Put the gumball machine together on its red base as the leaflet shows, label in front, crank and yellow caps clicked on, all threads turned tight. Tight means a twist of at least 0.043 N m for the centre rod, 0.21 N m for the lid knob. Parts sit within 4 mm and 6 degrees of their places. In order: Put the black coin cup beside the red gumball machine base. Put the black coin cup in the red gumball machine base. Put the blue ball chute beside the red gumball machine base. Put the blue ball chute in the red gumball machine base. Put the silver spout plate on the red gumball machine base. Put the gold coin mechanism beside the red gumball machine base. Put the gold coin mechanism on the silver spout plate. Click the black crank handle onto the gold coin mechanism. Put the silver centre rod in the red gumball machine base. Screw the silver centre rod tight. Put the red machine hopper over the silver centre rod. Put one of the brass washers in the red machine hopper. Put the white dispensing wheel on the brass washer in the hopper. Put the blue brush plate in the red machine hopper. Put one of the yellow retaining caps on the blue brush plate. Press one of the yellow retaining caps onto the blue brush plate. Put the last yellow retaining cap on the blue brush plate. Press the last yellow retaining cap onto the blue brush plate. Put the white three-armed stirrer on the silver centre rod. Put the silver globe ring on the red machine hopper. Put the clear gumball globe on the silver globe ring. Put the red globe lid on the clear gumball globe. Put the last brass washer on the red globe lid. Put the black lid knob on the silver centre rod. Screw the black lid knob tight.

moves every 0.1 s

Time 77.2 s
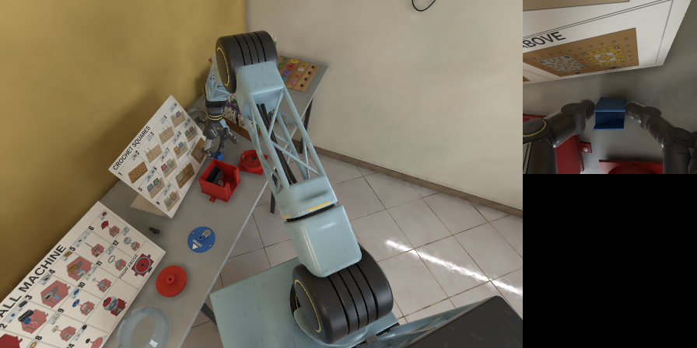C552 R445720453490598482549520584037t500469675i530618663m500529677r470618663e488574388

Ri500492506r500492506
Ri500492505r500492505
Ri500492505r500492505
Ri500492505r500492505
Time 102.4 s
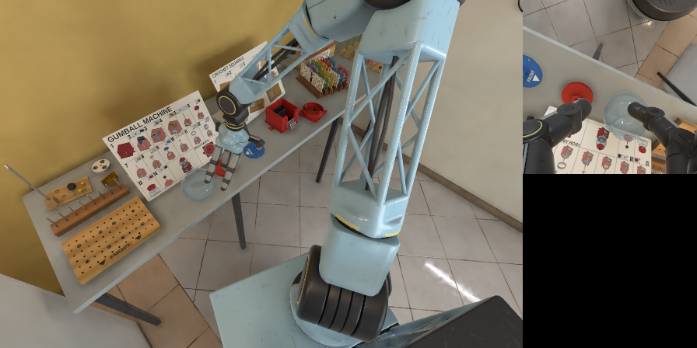C552 R472675403488599504459498409047t500464676i530622659m500534678r470622659e549524350

B573504564
B571504563
B569504560
B565504556
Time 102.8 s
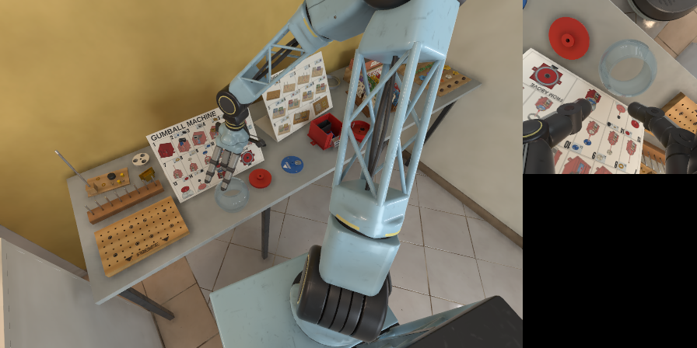C552 R472675403488599504459498409047t500464676i530622659m500534678r470622659e549524351

B559503551
B552502544
R501499499 B545502538
B538502533
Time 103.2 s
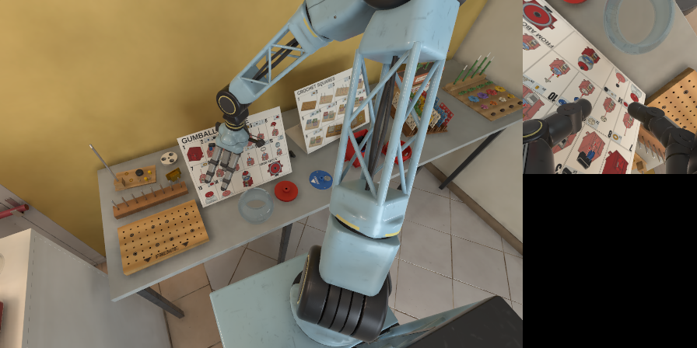C552 R472675403488599504459498409047t500464676i530622659m500534678r470622659e548524352

B529501525
R501499500 B519501515
R503499500 B509501508
hold
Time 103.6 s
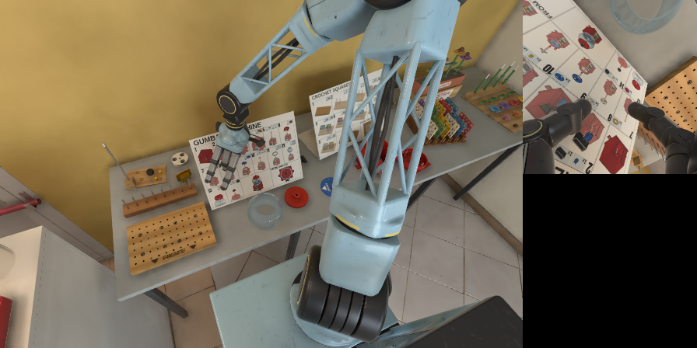C552 R472675404488599504459498409047t500464676i530622659m500534678r470622659e546524354

hold
hold
hold
R493496500498508499500t500498500m500502500 B500500500
